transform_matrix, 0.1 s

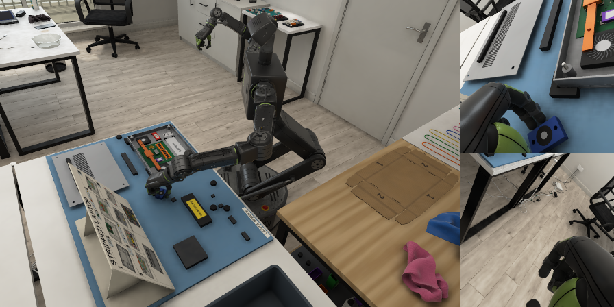R 303 -477 207, 0 0 -100, 76 64 0, 17, tips 17 24 107, 17 70 108, 7 43 74, -10 40 66, -21 39 59. L 481 550 24, 0 0 -100, -93 38 0, 36, tips 15 -21 124, 23 -72 125, 7 -72 125, -10 -40 66, -22 -39 60. Base. Camera 333 1417 954, -10 -76 -64, -99 7 7
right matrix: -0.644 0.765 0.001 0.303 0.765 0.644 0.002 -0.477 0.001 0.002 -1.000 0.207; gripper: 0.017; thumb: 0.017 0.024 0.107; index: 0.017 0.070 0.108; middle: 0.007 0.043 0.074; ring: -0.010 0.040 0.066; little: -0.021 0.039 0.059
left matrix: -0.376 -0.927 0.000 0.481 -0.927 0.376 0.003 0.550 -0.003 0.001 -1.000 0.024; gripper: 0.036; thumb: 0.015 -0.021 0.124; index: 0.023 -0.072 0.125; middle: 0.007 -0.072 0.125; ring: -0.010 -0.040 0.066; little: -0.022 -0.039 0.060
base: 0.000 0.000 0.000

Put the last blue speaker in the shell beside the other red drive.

right matrix: -0.644 0.765 0.002 0.303 0.765 0.644 0.002 -0.477 0.001 0.003 -1.000 0.207; gripper: 0.018; index: 0.018 0.069 0.108; ring: -0.010 0.040 0.065
left matrix: -0.376 -0.927 0.000 0.481 -0.927 0.376 0.003 0.550 -0.003 0.001 -1.000 0.023; gripper: 0.027; thumb: 0.015 -0.026 0.124; index: 0.023 -0.069 0.125; middle: 0.007 -0.067 0.125; little: -0.021 -0.039 0.059
